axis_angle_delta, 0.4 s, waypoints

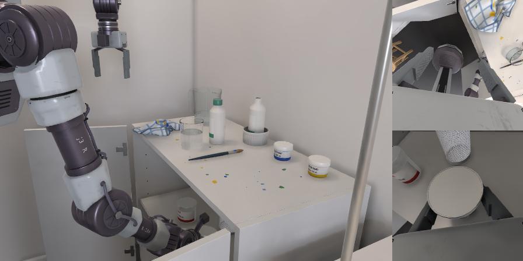R 501 -397 483, 81 -17 -56, -20 -98 0, 75. L 556 -32 1032, 0 0 -100, 0 -100 0, 104. Camera -360 -640 1176, 90 30 -31, 32 -95 0

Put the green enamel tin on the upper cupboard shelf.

right position: 0.0 -0.2 -0.4; rotation: 0.00 0.99 0.11 0.4; gripper: 10.4
left position: 0.0 0.0 0.0
